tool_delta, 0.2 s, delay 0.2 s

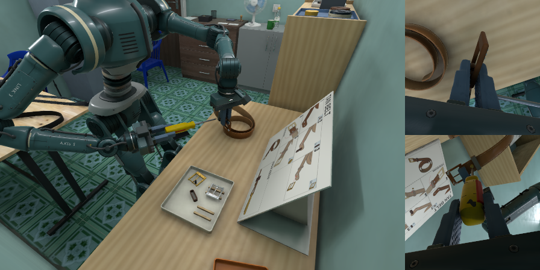R -118 442 573, 91 1 42, -40 -26 88, 28. L 84 446 636, 0 100 2, -91 1 -42, 8. Base. Camera 568, 0 63 78, 100 1 0

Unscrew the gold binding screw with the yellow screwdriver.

R502497499499500595474 L500500500500500500492
